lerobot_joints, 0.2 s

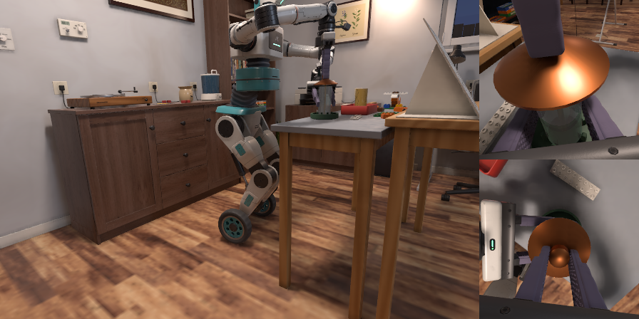R joints 91 46 -80 106 -87 100 -141, 446 -204 923, 1 0 -100, 35 -94 0, 29. L joints 82 6 -116 93 0 -21 -90, 456 -221 810, 34 -82 -47, -92 -38 0, 55. Torso joints 295. Base. Camera 701 -1481 872, -46 85 -24, 88 47 -3
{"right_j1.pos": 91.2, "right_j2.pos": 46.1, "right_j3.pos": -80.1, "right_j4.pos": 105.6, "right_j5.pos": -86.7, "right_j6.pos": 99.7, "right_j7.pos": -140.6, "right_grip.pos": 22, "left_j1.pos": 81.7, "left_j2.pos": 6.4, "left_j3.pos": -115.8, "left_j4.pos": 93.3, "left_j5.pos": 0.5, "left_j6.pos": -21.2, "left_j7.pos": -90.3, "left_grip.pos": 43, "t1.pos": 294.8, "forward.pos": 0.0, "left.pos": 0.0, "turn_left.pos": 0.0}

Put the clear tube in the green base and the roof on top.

{"right_j1.pos": 90.8, "right_j2.pos": 46.1, "right_j3.pos": -80.3, "right_j4.pos": 105.8, "right_j5.pos": -87.0, "right_j6.pos": 99.3, "right_j7.pos": -139.6, "right_grip.pos": 15, "left_j1.pos": 81.5, "left_j2.pos": 6.3, "left_j3.pos": -115.8, "left_j4.pos": 93.2, "left_j5.pos": 0.3, "left_j6.pos": -21.4, "left_j7.pos": -90.4, "left_grip.pos": 39, "t1.pos": 294.7, "forward.pos": 0.0, "left.pos": 0.0, "turn_left.pos": 0.0}
